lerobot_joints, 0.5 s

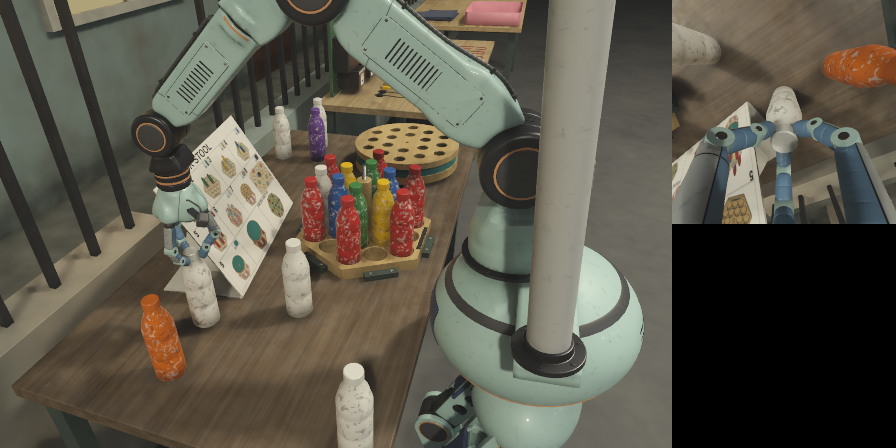R joints -9 38 90 -1 46 -21, 538 89 179, 0 0 -100, 86 51 0, 24, tips 0 -20 145, 17 10 145, -18 10 145. Torso joints 298. Base. Camera 2 716 724, 30 -79 -54, -94 -33 -4
{"j1.pos": -9.1, "j2.pos": 38.3, "j3.pos": 90.0, "j4.pos": -1.1, "j5.pos": 45.5, "j6.pos": -20.6, "grip.pos": 17, "thumb_x.pos": 0.0, "thumb_y.pos": -19.6, "thumb_z.pos": 144.9, "index_x.pos": 17.4, "index_y.pos": 9.6, "index_z.pos": 144.7, "middle_x.pos": -17.7, "middle_y.pos": 9.9, "middle_z.pos": 145.0, "t1.pos": 298.0, "forward.pos": 0.0, "left.pos": 0.0, "turn_left.pos": 0.0}

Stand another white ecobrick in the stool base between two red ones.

{"j1.pos": -5.9, "j2.pos": 27.3, "j3.pos": 93.0, "j4.pos": -1.1, "j5.pos": 53.6, "j6.pos": -27.7, "grip.pos": 6, "thumb_x.pos": 0.0, "thumb_y.pos": -7.3, "thumb_z.pos": 138.9, "index_x.pos": 0.4, "index_y.pos": 0.5, "index_z.pos": 135.5, "middle_x.pos": 0.0, "middle_y.pos": -0.1, "middle_z.pos": 134.8, "t1.pos": 298.2, "forward.pos": 0.0, "left.pos": -0.1, "turn_left.pos": 0.0}
